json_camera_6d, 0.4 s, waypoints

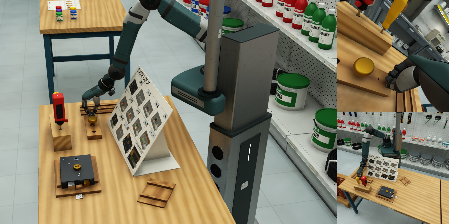R -345 4 2112, -6 87 48, -100 -9 4, 0, tips 15 38 125, 24 53 126, 6 54 125. Base. Camera 1080, 3 -87 -48
{"arm": {"position": [-0.345, 0.004, 2.112], "rotation": [-0.075, 0.480, -0.874, -0.996, -0.086, 0.038], "gripper": 0.000, "thumb": [0.015, 0.038, 0.125], "index": [0.024, 0.053, 0.126], "middle": [0.006, 0.054, 0.125]}, "base": [0.000, 0.000, 0.000]}

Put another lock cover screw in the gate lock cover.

{"arm": {"position": [-0.342, -0.022, 2.095], "rotation": [-0.070, 0.480, -0.875, -0.996, -0.083, 0.034], "gripper": 0.000, "thumb": [0.016, 0.042, 0.124], "index": [0.023, 0.051, 0.125], "middle": [0.006, 0.052, 0.125]}, "base": [0.000, 0.000, 0.000]}
